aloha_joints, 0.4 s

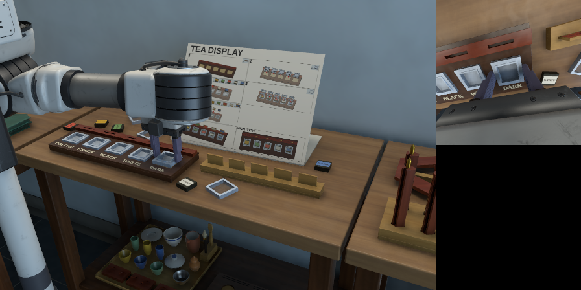R joints 78 93 -103 135 83 -79 49, 570 -67 842, 0 0 -100, 14 -99 0, 57. Torso joints 649. Base. Camera -128 -781 1377, 70 54 -46, 59 -80 -4
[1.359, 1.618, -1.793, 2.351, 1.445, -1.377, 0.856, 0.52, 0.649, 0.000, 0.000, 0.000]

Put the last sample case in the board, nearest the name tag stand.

[1.356, 1.610, -1.809, 2.347, 1.429, -1.372, 0.858, 0.44, 0.649, 0.000, 0.000, 0.000]
